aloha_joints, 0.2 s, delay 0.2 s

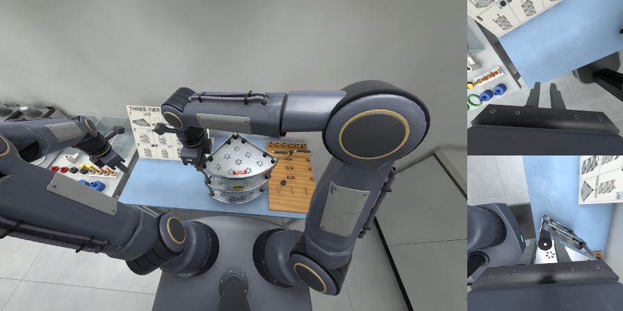R joints -46 38 19 88 -21 76 -16, 299 136 337, 0 0 -100, 100 -3 0, 35. L joints 30 8 -12 107 -17 53 -64, 309 476 231, 0 0 -100, -50 -86 0, 20. Torso joints 523. Base. Camera 42 8 784, 55 4 -84, 8 -100 0
[0.521, 0.131, -0.214, 1.865, -0.290, 0.927, -1.110, 0.18, -0.801, 0.659, 0.338, 1.528, -0.372, 1.325, -0.286, 0.32, 0.523, 0.000, 0.000, 0.000]

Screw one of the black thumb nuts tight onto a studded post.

[0.521, 0.131, -0.214, 1.865, -0.290, 0.927, -1.110, 0.18, -0.665, 0.701, 0.547, 1.526, -0.490, 1.368, -1.121, 0.32, 0.523, 0.000, 0.000, 0.000]
